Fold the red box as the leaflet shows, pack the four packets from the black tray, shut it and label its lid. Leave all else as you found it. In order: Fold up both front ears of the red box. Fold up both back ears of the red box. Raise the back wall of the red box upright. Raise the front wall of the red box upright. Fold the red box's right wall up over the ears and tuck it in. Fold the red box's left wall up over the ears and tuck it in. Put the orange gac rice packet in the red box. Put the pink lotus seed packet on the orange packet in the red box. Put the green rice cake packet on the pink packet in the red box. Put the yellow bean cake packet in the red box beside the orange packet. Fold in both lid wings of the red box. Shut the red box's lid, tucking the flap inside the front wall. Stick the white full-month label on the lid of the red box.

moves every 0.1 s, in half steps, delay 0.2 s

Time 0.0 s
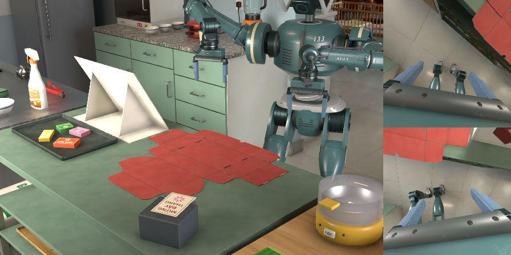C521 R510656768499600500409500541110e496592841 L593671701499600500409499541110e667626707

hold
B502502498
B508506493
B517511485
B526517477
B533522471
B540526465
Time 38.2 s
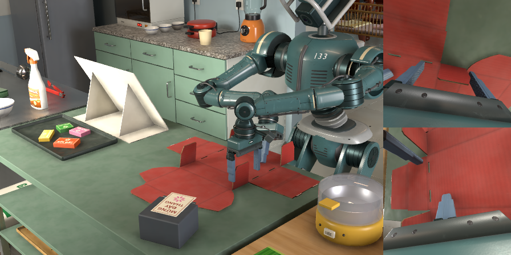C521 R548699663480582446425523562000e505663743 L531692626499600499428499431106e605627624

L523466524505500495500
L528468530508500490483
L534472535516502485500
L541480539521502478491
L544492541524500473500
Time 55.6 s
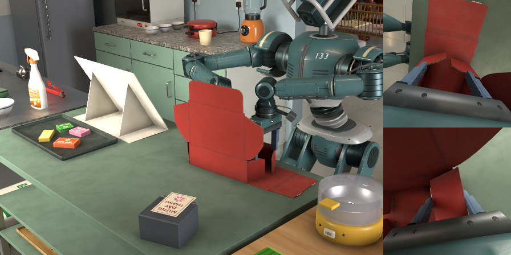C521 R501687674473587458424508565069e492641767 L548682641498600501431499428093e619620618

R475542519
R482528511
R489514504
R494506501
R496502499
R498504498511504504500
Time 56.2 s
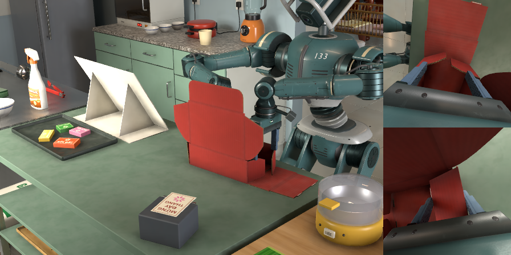C521 R501687674474589462425507566069e492640765 L548682641499600500431499428093e619619618

R500502500506500497510
R506496499498494486509
R510488498490490477513
R510484500485486472500
R511482502481484471510
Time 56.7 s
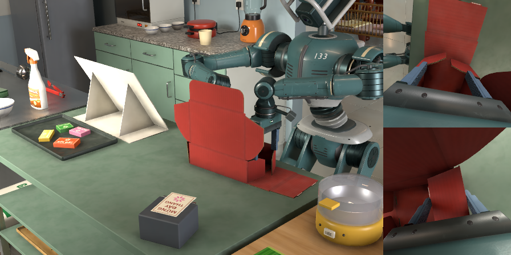C521 R503685673482589459424514563079e492641769 L548682641499600500431499428093e619619618

R509484503478484469500
R507484503478484469507
R504486501483486474500
R502490502489492482500
R502496498494496489500
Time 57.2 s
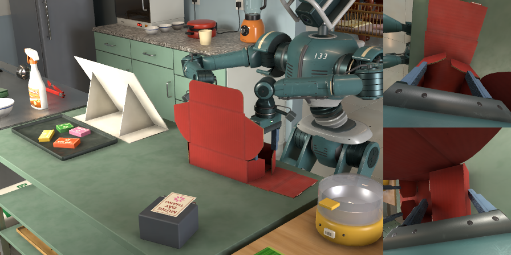C521 R506680675512581442423545546100e492644781 L548682641499600500431499428093e619619618

hold
hold
R497506496
R496506499500500500493
R492508499 L498534500
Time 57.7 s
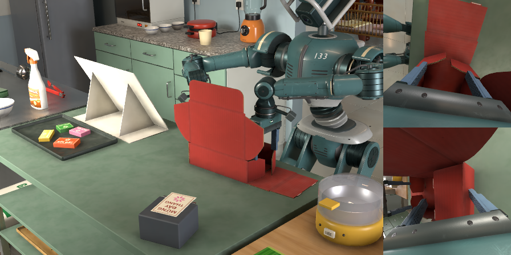C521 R506679675519577439425551542100e493645782 L548682641499600500431499428093e619619618

R490508500502498502486
R487510498 L496534503
R489510496502500502485
R487510498
R491506495500500502488
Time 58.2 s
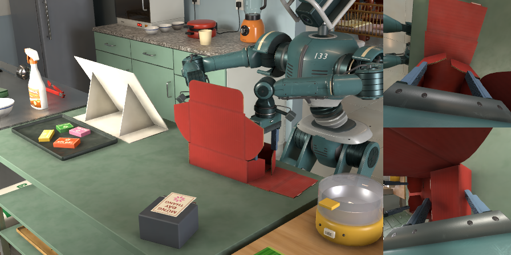C521 R505680676519578440424550541083e493645783 L548682641499600500431499428093e619619618

R490508492504504510500 L498534500
R493512483509508519500
R493520481518514531500
R491526481521518539494e496476444
R490530488523520537500
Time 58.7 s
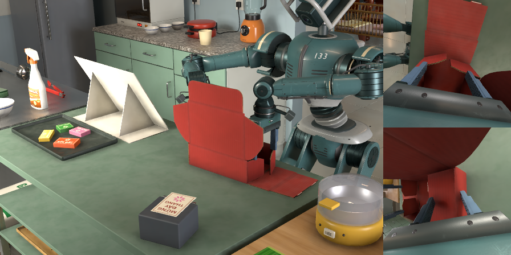C521 R502682675507583445421538548062e492643777 L547682642499600500431499428093e618619618

R495532493522518531491
R494534499518514523500
R498534500510508512490
R494532501507506507500
R498532500505502503490
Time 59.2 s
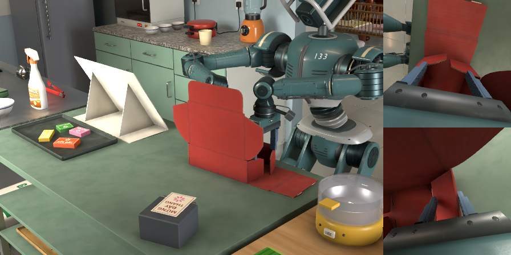C521 R499688675474589464424504565045e492640765 L547682642499600500431499428093e618619618

R496528503504502501500
R498524500502500498490
R496522501502500498490
R498520500502500500490
R496518501
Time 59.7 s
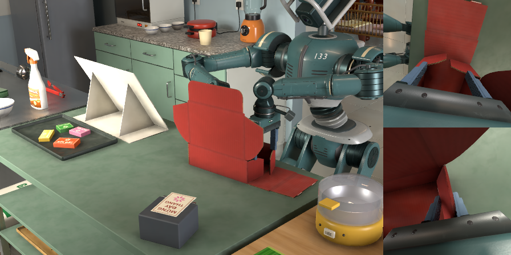C521 R498692676470590467425500567027e492641765 L547682642499600500431499428093e618619618

R498518500502500500490
R496516501502502500490
R498514500
hold
R500512498502502500494
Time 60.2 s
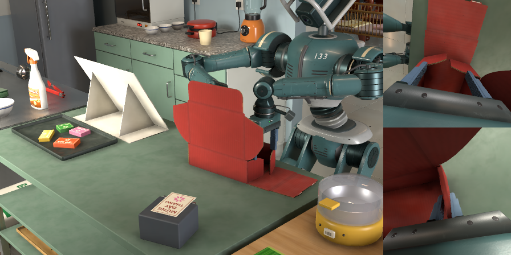C521 R497693677470589467425500566015e492641767 L547682642499600500431499428093e618619618

R500512498502500500494
hold
hold
hold
hold
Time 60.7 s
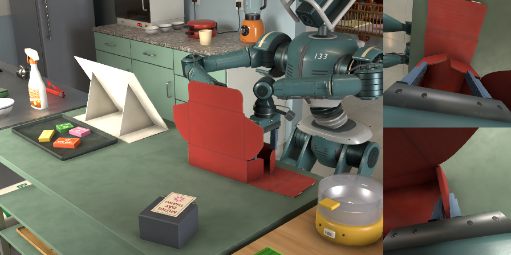C521 R496693677471589466425500566012e492641767 L547682642499600500431499428093e618619618

hold
hold
hold
hold
hold
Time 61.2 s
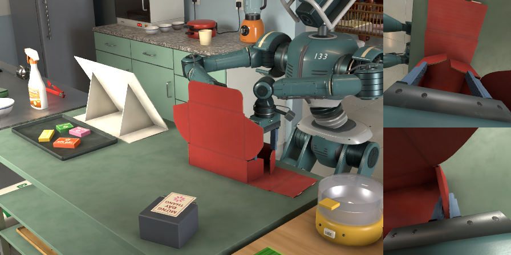C521 R496693677470589467425500566010e492641767 L547682642499600500431499428093e618619618

hold
hold
hold
hold
R503518495
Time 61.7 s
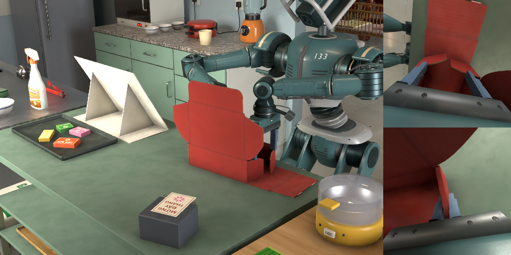C521 R496693677470589467425500566010e492641767 L547682642499600500431499428093e618619618

R502528498
R502542498
R502552498
R502554498
R500554500
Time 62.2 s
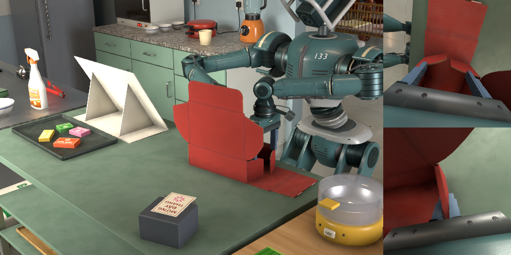C521 R496696678470589466425500566010e492643767 L547682642499600500431499428093e618619618

R500554498
R500550498
R499540496500500500500
R499530496500500500496
R499520494498500502508
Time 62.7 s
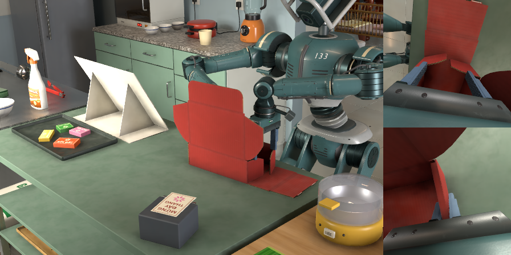C521 R496697678471590468425500567010e492643767 L547682642499600500431499428093e618620618

R501512494
R501510494
hold
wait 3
L500528498
L500520498
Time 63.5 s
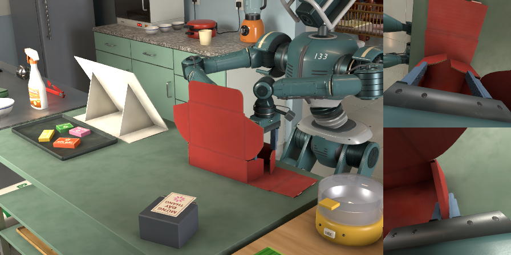C521 R496697678471590468425500567010e492643767 L547682642499600500431500428093e618619618

L500506498502502498500
L501490496502506498500
L506480491502512498500
L512474486502520500481
L519482482500530500500e525490494
L524488475500536500463e529492493
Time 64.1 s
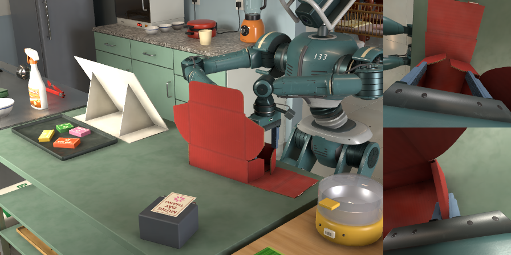C521 R497697677471590468425500566010e492643767 L548679640501600500427501432094e620618618

L526492473500540500500e531494492
L527494471500542500460e535504490
L533500468500546500500e539510489
L538508463500552500466e545510490
L545514456500560500500
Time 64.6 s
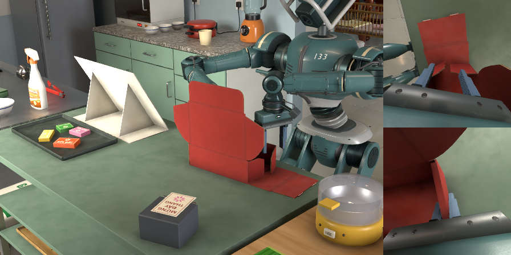C521 R497697677471590468425500566010e492643767 L554675634500600500409500459055e627617616

L548518451500568500473
L550524449500568500500
L548528451500566498481
L543534456500560498500
L540542461502556500500
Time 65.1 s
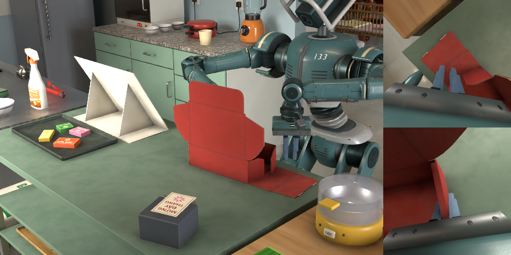C521 R497697677471590468425500566010e492643767 L568680621500600500402500520006e644623613

L534548464500548500500
L527548469500540500500
L519538478500530500500
L512526486500520500500e508502501
L505512491500510500500
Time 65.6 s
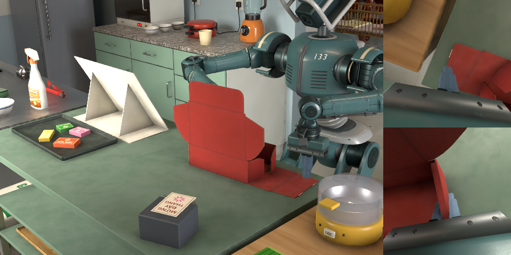C521 R497697677471590468425500566010e492643767 L578691611500600500421500561000e652628613

hold
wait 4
L498502500
hold
L498502500
hold
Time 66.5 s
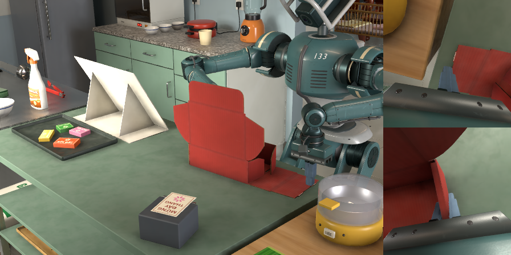C521 R497697677471590468425500566010e492643767 L578694610500600500425500566000e652628613

hold
L500512500500498500500
L500522502
L502530502500496500500
L500534502
L500528502
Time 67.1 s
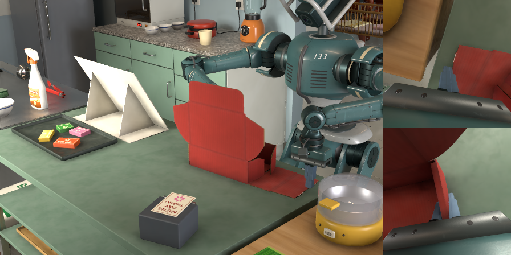C521 R497697677471590468425500566010e492643767 L579697610500600500424500565000e652629613

L500516500
L500508500
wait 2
L496506501
L494506503
L491506506
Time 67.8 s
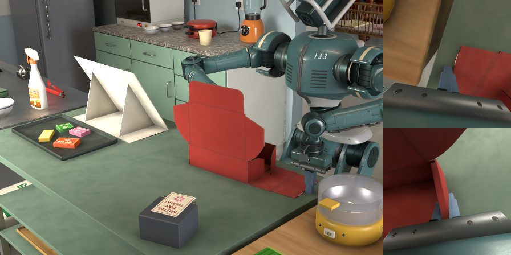C521 R497697677471590468425500566010e492643767 L579701610500600500423500564000e652631613

L487506508
L486504511
L489498508505500503500
L491490508508500509500
L489476508511500514500
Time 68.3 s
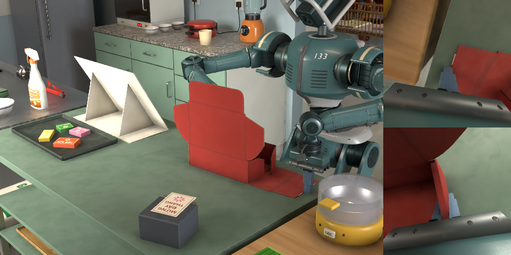C521 R496697677471590468425500566010e492643767 L578701611500600500423500564000e651631612

L482464513515502518500
L477456518516502520500
L468454526513500516500
L459460534510500510510
L450474541
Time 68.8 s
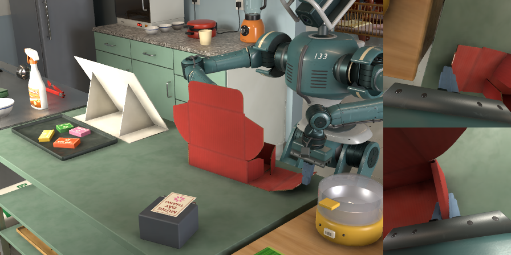C521 R496697677471590468425500566010e492643767 L575693613488599509424485563000e655630613

L445492546503502504540
L448516540e451498496
L457524534502500502540e455502498
L464536529502500502536e464508500
L470544524502500502532
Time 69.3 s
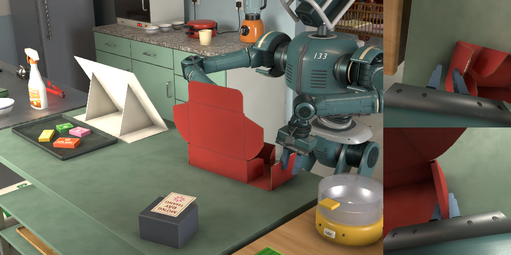C521 R496697678471590468425500566010e492642767 L563689624485598513425481563035e645628612

L477540518
L480532514
L487524508
L494516503
L498510500
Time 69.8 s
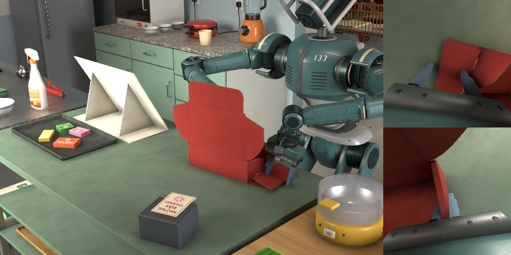C521 R496697677471590468425500566010e492644767 L557699628484598513425480563067e639632613

hold
hold
L496510503
L493510505502500502494
L490510510502500502500
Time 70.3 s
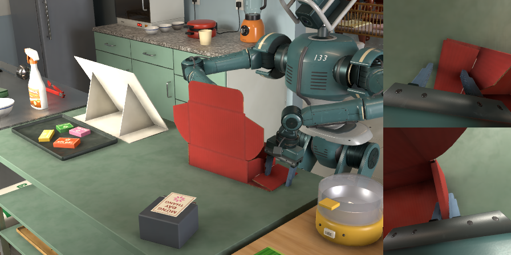C521 R496697677471590468425500566010e492644767 L557699628485598512425480563067e638632613

L488510514502500502487
L492504512505502505500
L494498509510502510500
L494488509522500522500
L494478509533500537500
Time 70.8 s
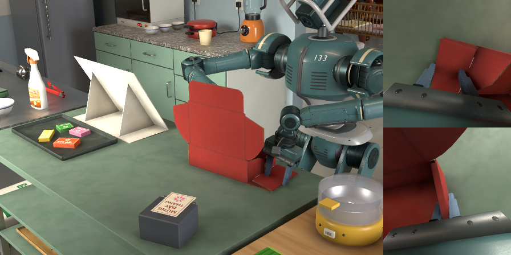C521 R496697677471590468425500566010e492644767 L556699630482597515425477563056e639633613

L494468509537502550500
L492462512536502557500
L487452517525502552500
L478448524509502541503
L466452536491502530500
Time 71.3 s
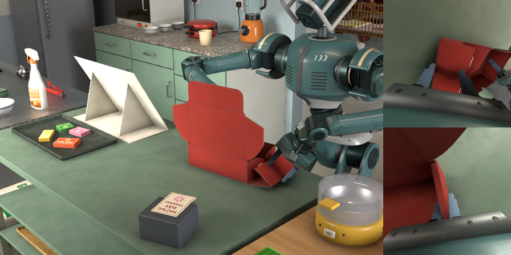C521 R496697678471590468425500566010e492644768 L556690630448576539444435551056e659640614

L457462546479502518504
L450478553473500509500e460472491
L445494556470498503500e441472490
L448516550473494497500
L450532537472492491500
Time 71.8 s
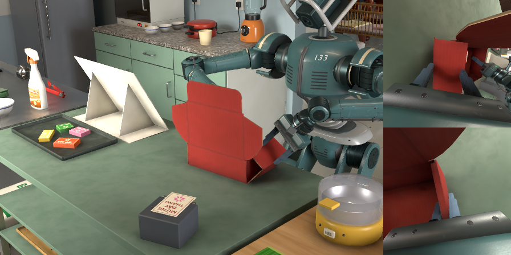C521 R496697678471590468425500566010e492644768 L548677637438576520451442565063e656633613

L461512507469488487500
L470512493469486483497
L477518486470482479500
L485524486469482475495
L494528491473484474500
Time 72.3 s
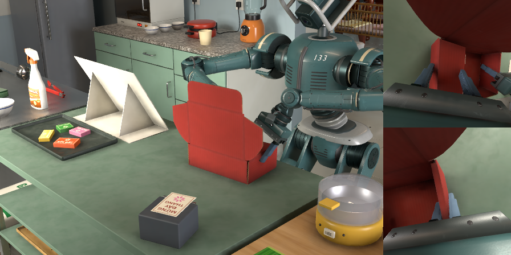C521 R496697677471590468426500567010e492644767 L539683642448585494438467571060e637630613

L503530493477484476491
L507528493484488480500
L508528497490492488490
L509526494494494491500
L508522497497498494492
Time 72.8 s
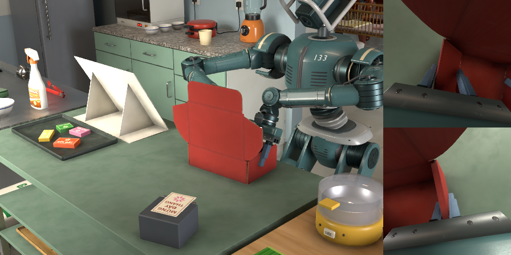C521 R496697677471590468426500567009e492644767 L539690640468590469425496566043e619626617

L507518493
L505516495502500500490
L507516493502498498492
L505514495502500500490
L507512493
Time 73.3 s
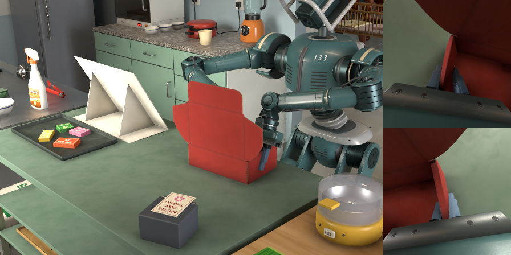C521 R496697677471590468425500567009e492644767 L541693638472590466423500564025e618627618

L509510492500500498490
L507506495500500498490
hold
hold
L502504498
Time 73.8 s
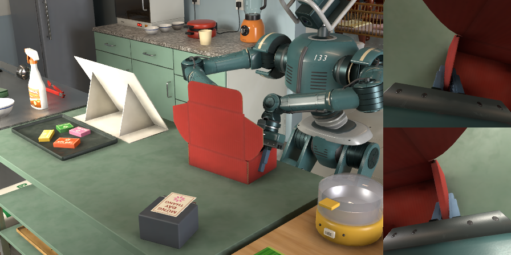C521 R496697677471590468425500567009e492644767 L542694637471590466424500564013e619628617

L502504498500500498497
L502504498500500498497
hold
hold
hold
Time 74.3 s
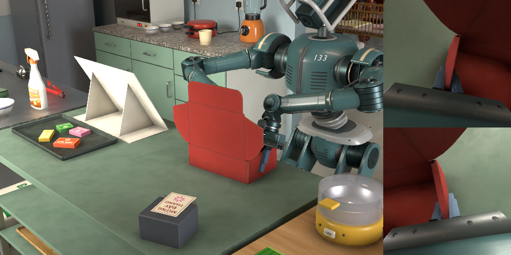C521 R496697677471590468425500567009e492644767 L542695637472590466424500565011e620628617

hold
hold
hold
hold
hold
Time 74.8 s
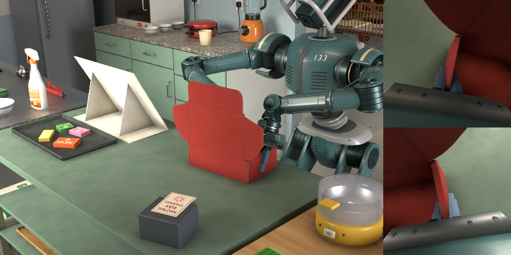C521 R496697677471590468425500567009e492644767 L542695637472590466424500565010e620628617

hold
hold
L500512498
L500522498
L502534498
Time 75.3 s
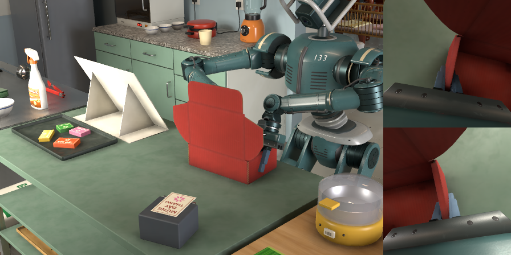C521 R496697677471590468425500567009e492644767 L542695637471590466424500565010e620628617

L502542498502498500500e496514501
L504546497
L504550497
L503550495
L501546496
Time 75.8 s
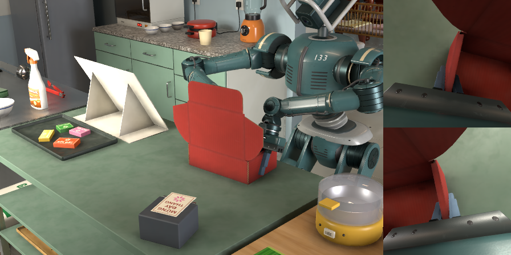C521 R496697677471590468425500567009e492644766 L542698637472590467423499564010e619629617

L501538496
L499528496
L499518496
L497510494
L497508494
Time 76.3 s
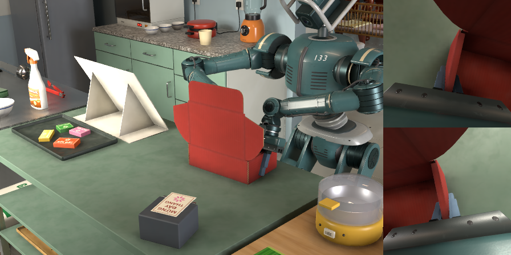C521 R496697677471590468425500567009e492644767 L543698637474591469423500564010e619629617

hold
hold
R498510500 L495508497496500503500
R494506501500502500500 L492506499498500500500
R483504505 L478504504498502500500
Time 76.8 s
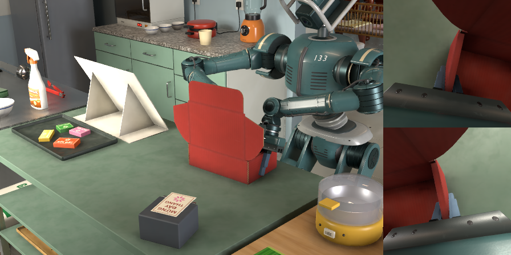C521 R496697677471590468425500567009e492644767 L543698637473591468423500564010e619629617

R471502511500504500500 L463502509500504500500
R464500516500506502500 L453502510500504502500
R458500517500506502500 L447502511498506502500
R456502518500506500500 L443502512498506502500
R455502520500508500500 L441502512498506502500
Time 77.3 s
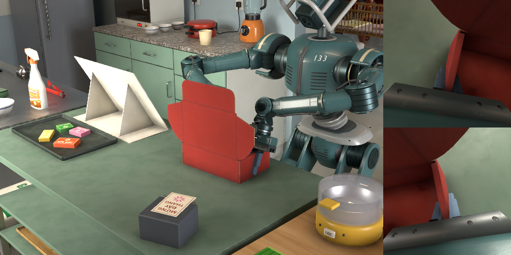C521 R490697680470590469427499569010e492643770 L535698639473592470425500567010e614629619

R455502520500508502500 L441502512498506502500
R457502520500508502500 L441502512498506502500
R459502519498508502500 L445502512498506502500
R460502517498506502500 L449502511498506502500
R470502511500504502500 L461502507
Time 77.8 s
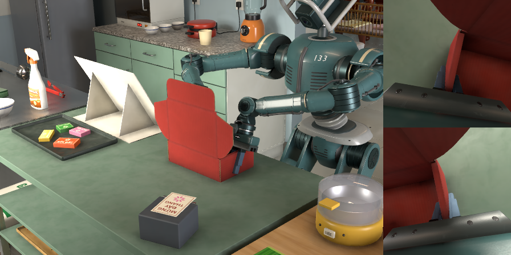C521 R478697687468590471432499573009e492643777 L520698642472592472430500572009e601631626

R479502508500504500500 L472502505498502502500
hold
R496502503
hold
hold
